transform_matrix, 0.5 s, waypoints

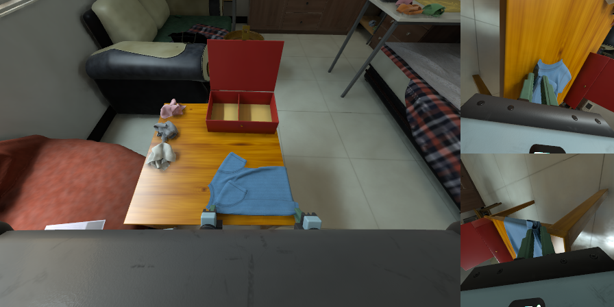R 329 -272 561, 71 -1 -70, -70 2 -71, 15. L 340 70 565, 71 -2 -71, 71 0 71, 16. Base. Head 0 58. Camera 207 0 1217, 53 0 -85, 0 -100 0
right matrix: -0.019 -0.704 0.710 0.329 -1.000 0.019 -0.008 -0.272 -0.008 -0.710 -0.704 0.561; gripper: 0.015
left matrix: 0.014 0.706 0.708 0.340 1.000 -0.002 -0.017 0.070 -0.011 0.708 -0.706 0.565; gripper: 0.016
base: 0.000 0.000 0.000
head: -0.001 1.014

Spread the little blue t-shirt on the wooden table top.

right matrix: -0.019 -0.705 0.709 0.332 -1.000 0.019 -0.008 -0.272 -0.008 -0.709 -0.705 0.563; gripper: 0.024
left matrix: 0.014 0.705 0.710 0.345 1.000 -0.002 -0.017 0.070 -0.010 0.710 -0.704 0.569; gripper: 0.024
